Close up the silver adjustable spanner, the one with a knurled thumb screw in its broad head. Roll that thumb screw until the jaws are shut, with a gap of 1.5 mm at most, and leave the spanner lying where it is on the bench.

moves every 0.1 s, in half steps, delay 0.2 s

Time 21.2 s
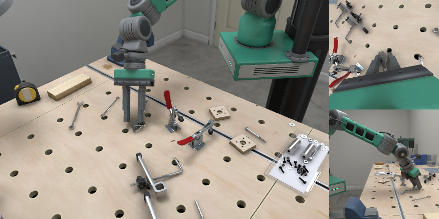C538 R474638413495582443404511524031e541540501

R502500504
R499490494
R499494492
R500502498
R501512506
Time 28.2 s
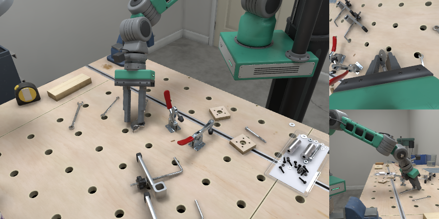C538 R474639413496582443404512524031e540541502

R501512506
R501510508
R500500504
R499490494
R499494494
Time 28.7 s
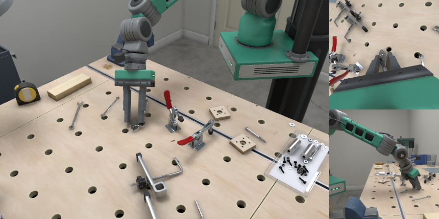C538 R475639414495582443404511524031e540541502

R500502498
R501512506
R501510508
R502500504
R499490494
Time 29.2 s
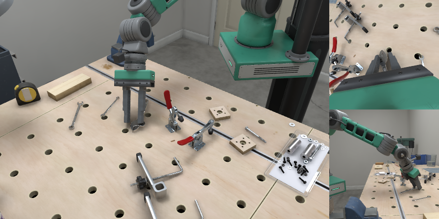C538 R474639413495582443404511524031e541541501

R499494494
R500504498
R501512506
R501510508
R501510508
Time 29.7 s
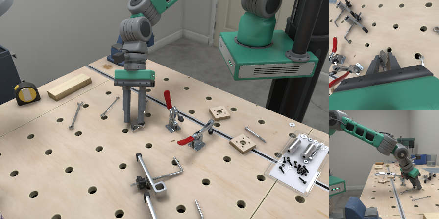C538 R474639413495582443404511524031e541541501

hold
R500508502
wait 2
R500498500
R500486500502500500540
R499462508504504504540
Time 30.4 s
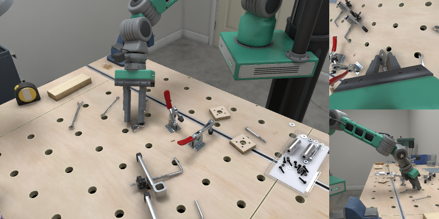C538 R475640414496582443404512524032e540541502

R498440518505508511540
R494426534511516525540
R491422549518526536540
R496420560520528538540
R497424564519524534540
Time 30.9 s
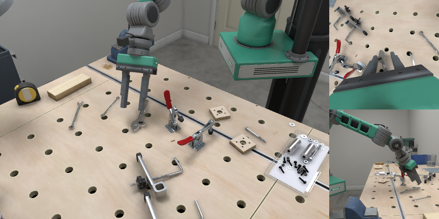C538 R473627418482583448405499532049e548532504

R496436558514518524540
R499448548510510515538
R500464534505506507500
R500476520
R499490508
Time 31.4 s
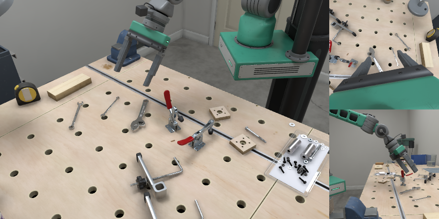C538 R473611432456582462414475545094e568518512

R500498502502500500500
hold
hold
hold
hold
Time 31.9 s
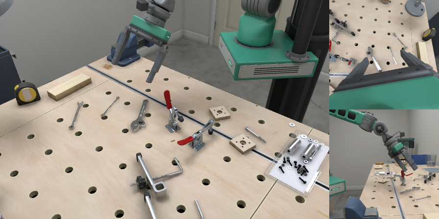C538 R473609434456582463415474546109e570517513

hold
hold
hold
hold
hold
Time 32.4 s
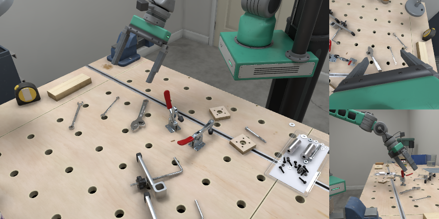C538 R473609434456582464415474546109e570517513

hold
hold
hold
hold
hold
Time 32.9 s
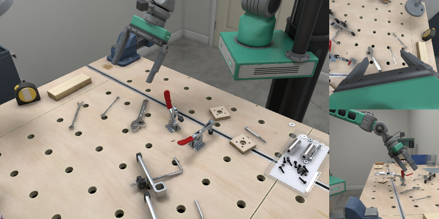C538 R473609434456582464415474546109e570517513

done
